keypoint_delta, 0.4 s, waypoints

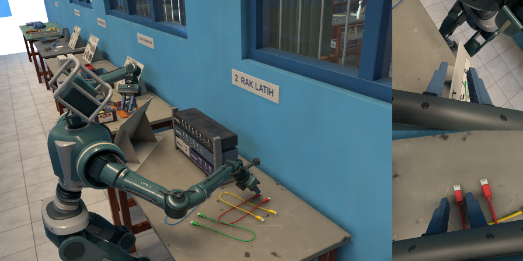R 195 921 1374, 45 82 35, 61 1 -80, 29. L -393 642 1754, -18 76 -62, -96 -1 27, 34. Base. Camera 1742, -3 41 91, 100 7 0

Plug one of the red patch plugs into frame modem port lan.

R503533502501499499500499499 L500500500
